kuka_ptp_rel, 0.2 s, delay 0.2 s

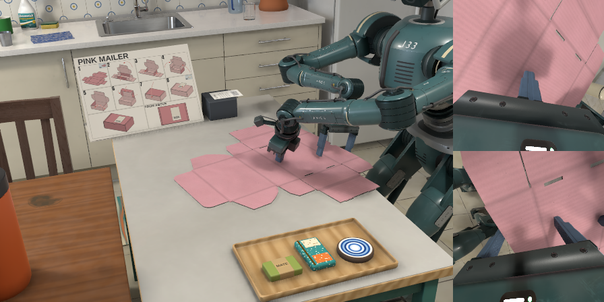R joints 72 14 -92 121 59 -96 6, 319 15 810, 23 3 -97, 96 17 23, 100. L joints 87 25 -102 84 107 -55 1, 499 9 818, -3 -46 -89, -76 -56 32, 0. Torso joints 317. Base. Camera 1000 1309 1515, -22 -87 -43, -96 27 -4

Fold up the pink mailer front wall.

R: PTP_REL {A1 0.86, A2 0.41, A3 0.93, A4 0.55, A5 1.06, A6 -0.39, A7 -0.68}
R: GRIP(99.2)
L: PTP_REL {A1 0.03, A2 -0.03, A3 -0.01, A4 0.03, A5 -0.03, A6 0.00, A7 0.08}
